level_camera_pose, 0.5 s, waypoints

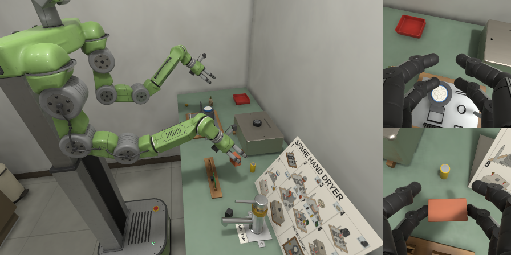R 156 660 697, 60 79 12, 36 -13 -93, 64, tips 19 -40 146, 18 40 147, -18 32 147, -18 -31 147. L 75 487 1190, 68 71 20, 28 0 -96, 21, tips 19 18 147, 18 -18 146, -18 -18 147, -18 18 147. Base. Camera 807, -5 58 82, 100 8 0
R539665424560579512536487407064t500500500i500500500m500500500r500500500 L519622547568571520528500404021t500500500i500500500m500500500r500500500 B500500500

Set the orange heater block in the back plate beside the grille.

Rm500483496r500518496 L519622548567571520528501404021t500499500m500499500r500499500 B498564524
